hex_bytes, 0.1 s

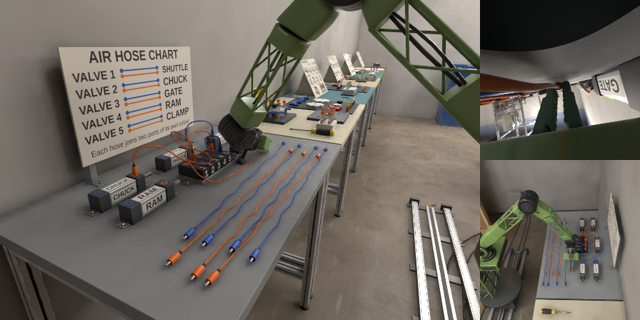R 96 362 1008, 43 50 75, -87 0 49, 11. Base. Camera 371, 0 37 93, 100 -1 0

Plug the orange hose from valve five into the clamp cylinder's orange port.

7908017C0813827817FF2800800800
